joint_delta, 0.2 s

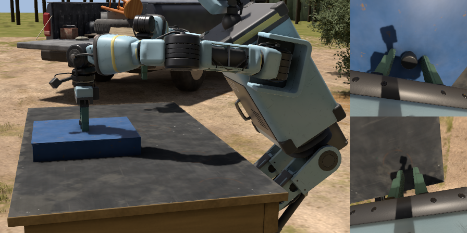R joints 127 63 -75 123 101 -104 61, 422 -288 936, 1 0 -100, 1 -100 0, 20. L joints 133 27 -105 63 102 -85 39, 655 227 865, 0 1 -100, 8 -100 -1, 55. Torso joints 312. Base. Camera 625 1701 1223, -16 -96 -22, -99 16 1

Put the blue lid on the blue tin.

L512499508495503482497500
